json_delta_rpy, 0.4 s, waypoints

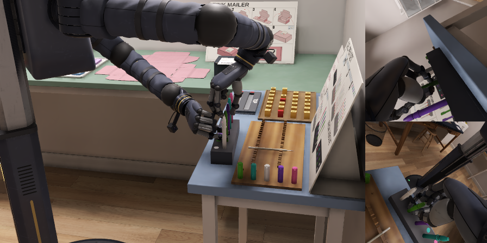R 424 -298 130, 1 1 -100, -98 18 0, 19, tips 15 30 125, 24 64 125, 6 64 125, -10 40 66, -22 38 59. L 416 -297 68, 70 -66 -26, 69 73 0, 0, tips 19 -36 124, 24 -55 126, 6 -45 63, -10 -43 56, -22 -42 51. Base. Camera -205 -1308 615, 40 83 -39, 89 -45 -5

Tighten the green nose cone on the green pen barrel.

{"right": {"position": {"x": -0.1, "y": -0.2, "z": -0.4}, "rotation": {"roll": -0.7, "pitch": 0.2, "yaw": 45.3}, "index": {"index_x": 0.0, "index_y": -0.5, "index_z": -0.1}, "middle": {"middle_x": 0.1, "middle_y": 0.4, "middle_z": 0.1}, "ring": {"ring_x": 0.0, "ring_y": 0.2, "ring_z": 0.0}, "little": {"little_x": 0.4, "little_y": 0.3, "little_z": -0.2}}, "left": {"position": {"x": 1.3, "y": 1.3, "z": -2.2}, "rotation": {"roll": 0.3, "pitch": 0.1, "yaw": 0.2}, "thumb": {"thumb_x": 2.6, "thumb_y": -18.5, "thumb_z": -7.5}, "index": {"index_x": -4.3, "index_y": 19.3, "index_z": -9.1}, "middle": {"middle_x": 0.0, "middle_y": -0.1, "middle_z": 0.0}, "ring": {"ring_x": -0.5, "ring_y": 0.5, "ring_z": 0.4}, "little": {"little_x": 0.4, "little_y": 0.4, "little_z": 0.4}}}
